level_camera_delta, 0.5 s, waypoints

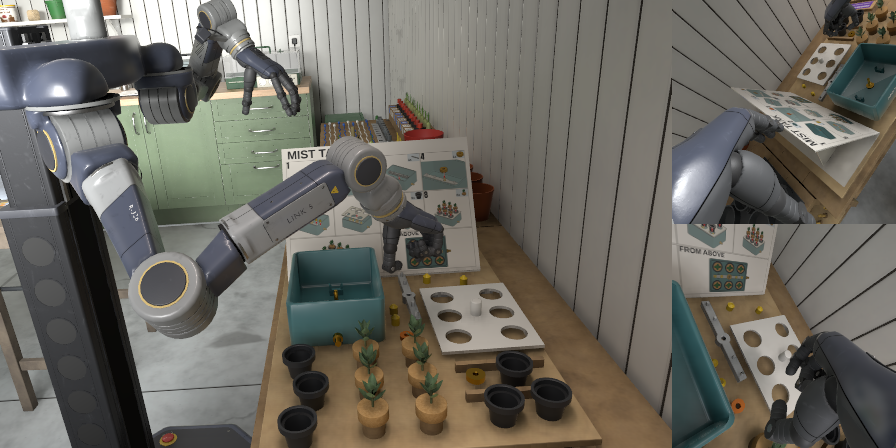R 97 408 816, 0 100 0, 81 0 59, 19, tips 17 23 106, 17 70 108, 6 44 74, -10 40 66, -21 39 60. L -167 198 1229, 0 100 0, -92 0 40, 96, tips 15 12 123, 21 -106 124, 4 -106 125, -13 -107 122, -28 -104 102. Base. Camera 560, -2 37 93, 100 6 0

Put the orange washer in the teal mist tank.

R524585493500500500498t500501500i500499500m500500500r500500501l500500500 L500500500 B500500500
